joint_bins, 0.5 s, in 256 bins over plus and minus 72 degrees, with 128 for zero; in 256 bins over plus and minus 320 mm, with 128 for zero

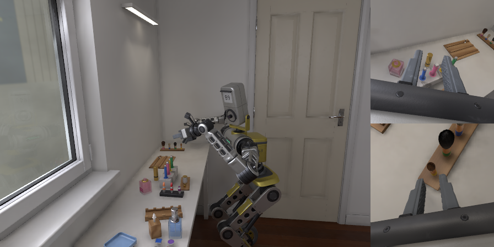R joints 69 115 -76 98 -47 56 -58, 343 -530 67, 58 33 -74, 49 -87 0, 23. L joints 77 68 -32 103 -68 69 -12, 470 247 334, 59 -72 -36, -77 -64 0, 32. Torso joints 217. Base. Camera 583 1533 678, -12 -97 -21, -99 13 -3

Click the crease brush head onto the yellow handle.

125 119 123 128 125 116 129 54 128 128 128 128 128 128 128 75 128 128 128 128
